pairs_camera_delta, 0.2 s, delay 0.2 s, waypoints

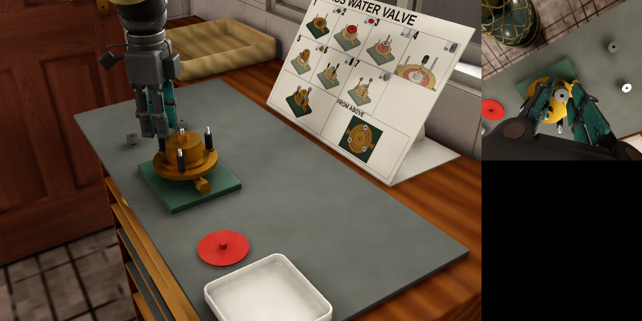R -148 -68 878, 4 84 54, 24 -53 81, 30. Camera 1405, -5 -84 -53

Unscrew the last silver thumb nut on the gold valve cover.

position x=+0 y=+0 z=+0 rotation rx=+2.3 ry=+43.3 rz=+27.6
